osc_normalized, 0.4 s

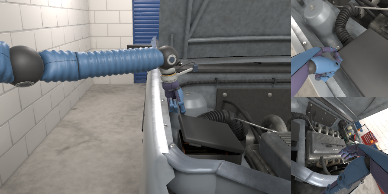R 819 -269 1181, 0 0 -100, 100 0 0, 116, tips 15 -27 139, 23 111 142, 6 111 142, -11 111 137. L 967 255 863, -25 -45 -86, -68 -55 49, 0, tips 35 -90 107, 31 -133 135, 5 -31 68, -8 -28 61. Camera 211 -356 1232, 66 70 -28, 73 -69 -1

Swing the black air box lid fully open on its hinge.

[-0.006, -0.003, 0.001, 0.000, 0.000, -0.001, -1.00, 0.000, 0.000, 0.000, 0.000, 0.000, 0.000, 0.000, 0.000, 0.000, 0.000, 0.000, 0.000, 0.103, -0.065, 0.411, -0.320, -0.302, 0.008, 1.00, 0.000, 0.000, 0.000, -0.005, 0.049, 0.015, 0.000, 0.000, 0.000, 0.000, 0.000, 0.000]
